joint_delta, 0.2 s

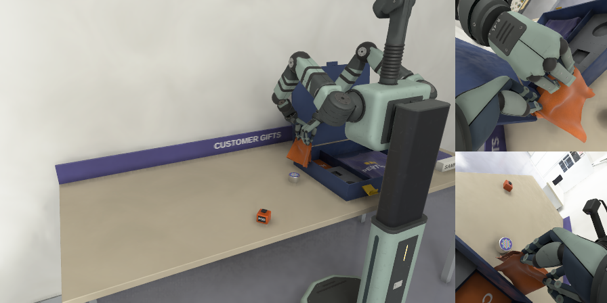R joints 125 -9 18 106 -27 -5 -65, 409 53 182, -1 2 -100, 4 100 2, 0, tips 11 31 106, 18 42 105, 5 43 107, -10 37 101. L joints 120 -5 -1 90 -43 -21 -68, 486 48 181, -1 2 -100, 3 100 2, 0, tips 13 -33 105, 19 -44 106, 5 -43 105, -10 -35 101. Torso joints 832. Base. Camera -839 1064 813, 83 -39 -40, -42 -91 -1

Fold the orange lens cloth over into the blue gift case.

R485516481507487505473501t505535482i497483492m499489493r501498499 L490478510491517514511500t503468483i496521490m499508496r500500500 B500500500
